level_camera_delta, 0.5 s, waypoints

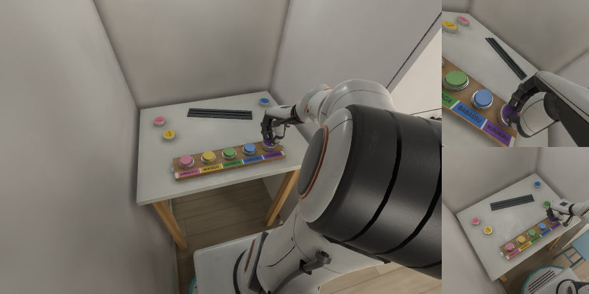R 206 551 541, -1 100 0, -29 0 96, 16, tips 22 49 175, 33 88 177, 9 84 176, -14 57 89, -30 57 80. Camera 622, 0 74 67, 100 0 0

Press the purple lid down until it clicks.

R500522497499500500498t500502500i500498500m500502501r499502492l500502494
